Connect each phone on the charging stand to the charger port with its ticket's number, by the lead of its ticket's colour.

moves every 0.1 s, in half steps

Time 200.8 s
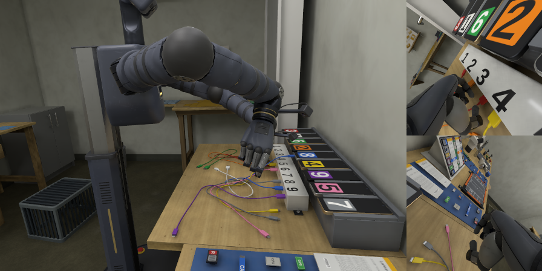C517 R533573401482598505472500404006t517532606i518562608m506544574r490540566l479539559e495498372 L558608501481598507466500406009t517470606i518435608m506457574r490460566l479460559e516536537

L500516500
L500510500
hold
hold
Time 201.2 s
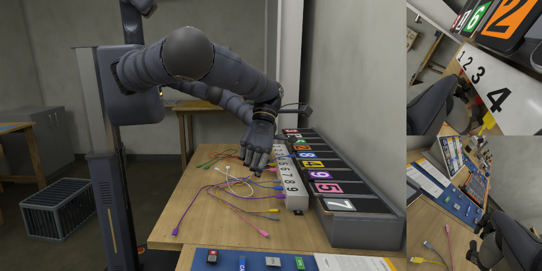C517 R533573401482598505472500404006t517532606i518562608m506544574r490540566l479539559e495498372 L559610501481598507466500406009t517470606i518435608m506457574r490460566l479460559e515538537

Lt500497500i500503500
Lt500496500i500504500
Li500504500
Lt500498500i500504500
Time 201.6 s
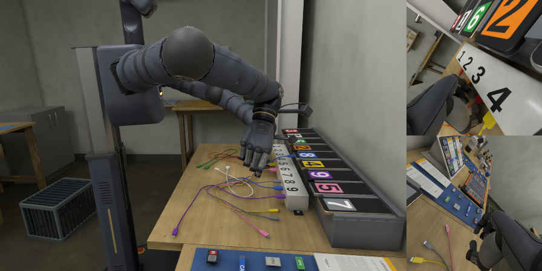C517 R533573401482598505472500404006t517532606i518562608m506544574r490540566l479539559e495498372 L559610501482598507466500406003t517466606i518439608m506457574r490460566l479460559e515538537

Lt500498500i500504500
Li500504500
Lt500498500i500504500
Lt500498500i500504500
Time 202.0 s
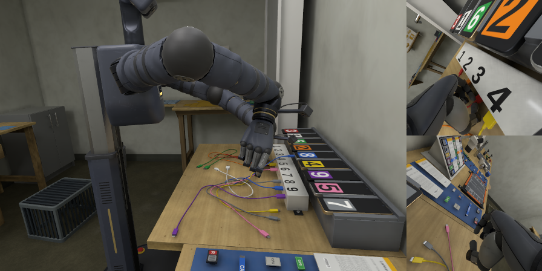C517 R533573401482598505472500404006t517532606i518562608m506544574r490540566l479539559e495498372 L559610501482598507466500406000t517464607i518444608m506457574r490460566l479460559e515538537

Lt501497500i501505500
Li501505500
Lt500496500
Lt500500499i500501499
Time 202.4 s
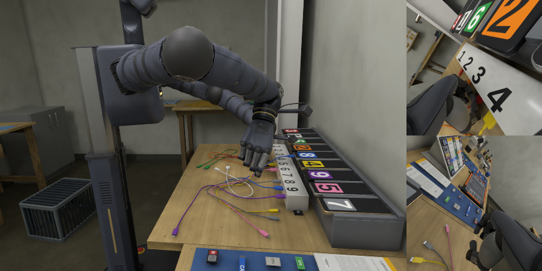C517 R533573401482598505472500404006t517532606i518562608m506544574r490540566l479539559e495498372 L558610501482598507466500406000t518462607i519447609m506457574r490460566l479460559e515537537

Lt501496497i501505496m500500499r500500499
Lt501496497m500500498r500500498l500500499
Li501506497
Lt501495498m500500498r500499498l500500498
